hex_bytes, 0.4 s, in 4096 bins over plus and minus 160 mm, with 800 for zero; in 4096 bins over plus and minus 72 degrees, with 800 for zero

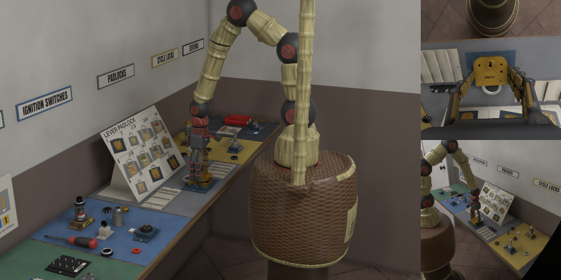R -43 839 1948, 1 100 0, -39 0 -92, 83. Base. Camera 892, 0 34 94, 100 0 0

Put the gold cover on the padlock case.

8018048188008008006F3800800800
